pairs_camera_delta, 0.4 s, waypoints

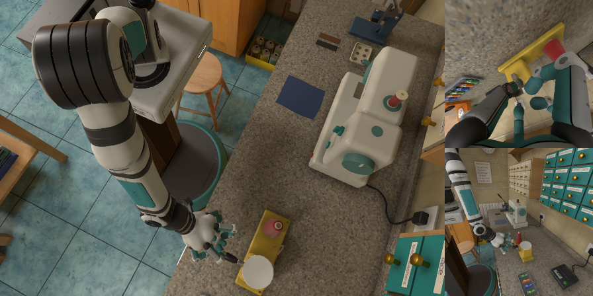R 1 272 847, 60 52 61, 67 8 -74, 20, tips 0 0 147, 26 -9 108, 16 21 108, -16 22 108, -25 -8 108. Camera 1013, 0 -33 -94

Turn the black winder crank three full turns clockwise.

position x=+21 y=+26 z=-15 grip=+1 thumb thumb_x=+0 thumb_y=+0 thumb_z=+0 index index_x=+0 index_y=+0 index_z=+0 middle middle_x=+0 middle_y=+0 middle_z=+0 ring ring_x=+0 ring_y=+0 ring_z=+0 little little_x=+0 little_y=+0 little_z=+0
